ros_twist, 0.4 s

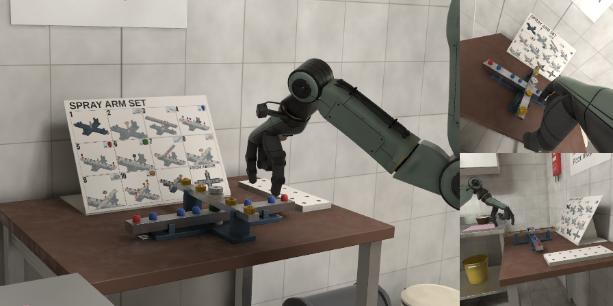R 416 169 144, 1 0 -100, 99 -11 1, 51, tips 19 11 147, 19 112 148, 8 52 89, -13 48 79. Base. Camera -763 998 487, 83 -52 -19, -53 -85 3

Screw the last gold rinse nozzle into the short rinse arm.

twist: {linear: {x: -0.053, y: -0.021, z: 0.085}, angular: {x: 0.00, y: 0.00, z: 0.00}}
gripper: {position: 0.046}
thumb: {thumb_x: 0.000, thumb_y: 0.000, thumb_z: 0.000}
index: {index_x: 0.001, index_y: -0.010, index_z: 0.000}
middle: {middle_x: 0.000, middle_y: 0.000, middle_z: 0.000}
ring: {ring_x: 0.000, ring_y: 0.000, ring_z: 0.000}
cmd_vel: {linear: {x: 0.000, y: 0.000}, angular: {z: 0.000}}
